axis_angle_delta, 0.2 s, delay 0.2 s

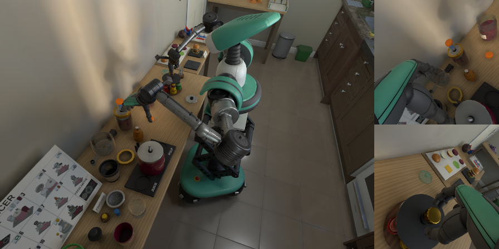R 441 -223 145, -2 0 -100, 39 -92 -1, 49, tips 15 15 124, 24 79 125, 7 80 125, -10 40 66, -22 40 58. L 345 392 355, 0 0 -100, -94 34 0, 96, tips 15 12 123, 21 -106 124, 4 -106 125, -13 -107 122, -28 -104 102. Base. Camera -7 931 996, 17 -64 -75, -95 -31 6

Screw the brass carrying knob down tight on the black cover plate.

right position: -0.1 0.0 0.0; rotation: 0.02 -0.01 1.00 49.2; gripper: 5.0; thumb: 0.0 0.0 0.0; index: 0.1 0.0 0.0; middle: 0.0 0.0 0.0; ring: 0.0 0.0 0.0; little: 0.0 0.0 0.0
left position: 0.0 -0.1 0.0; rotation: 1.00 -0.01 -0.09 0.1; thumb: 0.0 0.0 0.0; middle: 0.0 0.0 0.0
base: 0.0 0.0 0.0
